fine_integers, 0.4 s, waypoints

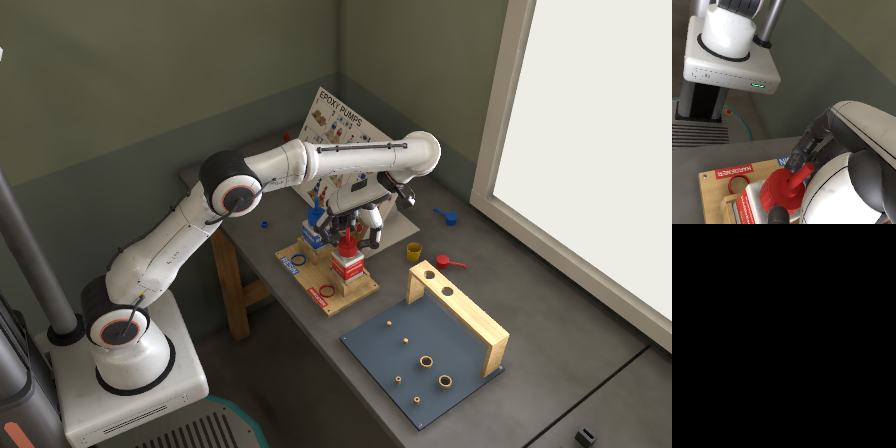R 586 5 950, -12 -9 -99, -82 56 5, 24, tips 23 35 154, 24 96 156, 9 64 89, -15 61 79, -31 59 73. Base. Camera 125 -864 1942, 33 66 -68, 89 -45 -1
58640,489,95005,14016,-26435,307,2386,2315,3456,15423,2388,9587,15632,921,6356,8880,-1460,6095,7936,-3122,5940,7259,0,0,0

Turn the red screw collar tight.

58676,494,95031,12985,-27065,217,862,2524,4470,15127,2492,8623,15294,920,6358,8871,-1450,6075,7914,-3056,5932,7266,12,16,-2
